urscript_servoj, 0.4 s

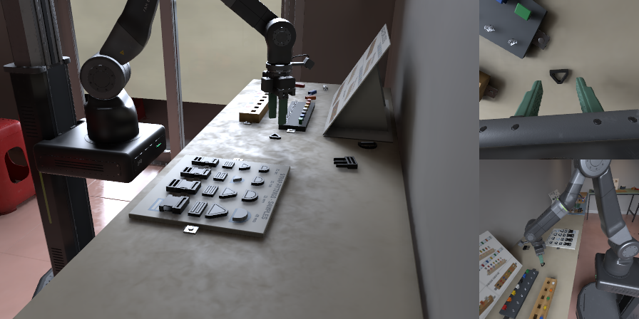R joints -18 37 91 0 51 161, 528 82 61, 0 0 -100, 60 -80 0, 48. Torso joints 395. Base. Camera 722 -1076 457, -23 88 -41, 97 25 0
servoj([-0.3095, 0.6473, 1.5963, 0.0001, 0.8973, 2.8105])
rq_move(144)
set_torso([0.395])
set_base([0.000, 0.000, 0.0000])

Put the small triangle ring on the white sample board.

servoj([-0.3098, 0.6936, 1.6105, 0.0000, 0.8380, 2.8283])
set_base([0.000, 0.000, -0.0001])
